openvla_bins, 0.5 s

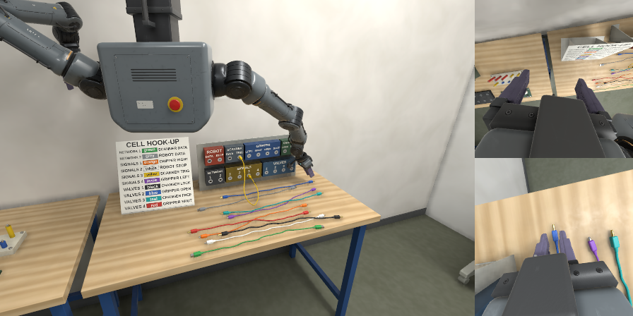R 445 97 1485, 50 73 47, 31 35 -88, 24. L -681 -314 1065, 2 88 47, 100 -2 -1, 94. Base. Camera 714, 0 -93 -38

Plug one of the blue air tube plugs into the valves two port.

131 149 142 130 127 125 64 128 128 128 128 128 128 255 128 128 128
